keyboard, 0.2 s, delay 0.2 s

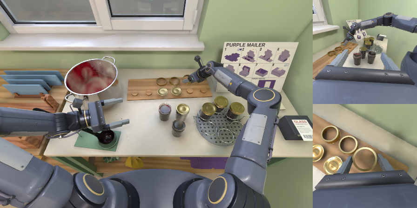R 210 699 699, -38 79 47, 78 -1 63, 74. L -133 503 325, 92 15 36, 36 0 -93, 96. Base. Head 0 54. Camera 757, 0 82 58, 100 0 0

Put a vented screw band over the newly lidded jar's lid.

R> a10 r24 s44 q11 x10
